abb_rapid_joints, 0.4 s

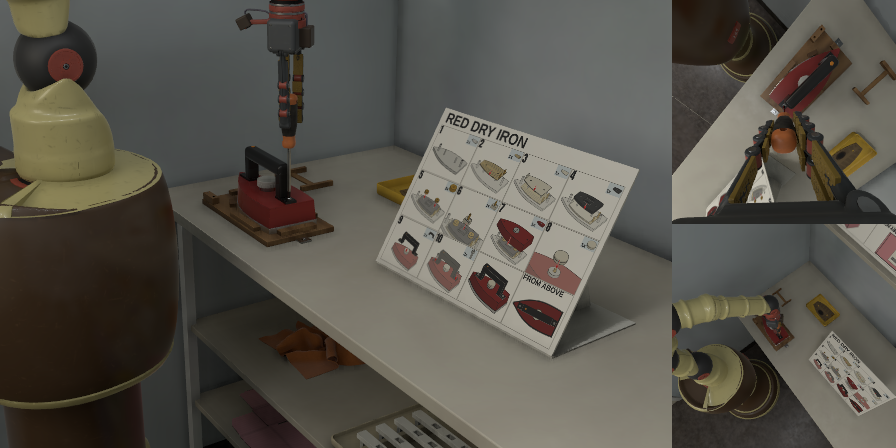R joints 13 -8 32 112 0 43 41, 434 -91 237, 0 0 -100, 81 58 0, 30. Torso joints 249. Base. Camera -667 -1412 701, 63 68 -37, 74 -68 1
MoveAbsJ [13.0,-8.1,32.4,112.4,0.2,43.1,41.5], vmax, fine, tool0;
g_MoveTo 30.5;
Set_torso [248.5];
Set_base [0.0,0.0,0.0];

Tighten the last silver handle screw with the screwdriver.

MoveAbsJ [12.5,-8.2,32.7,112.7,-0.5,42.5,85.3], vmax, fine, tool0;
g_MoveTo 21.5;
Set_base [-0.1,0.0,0.0];
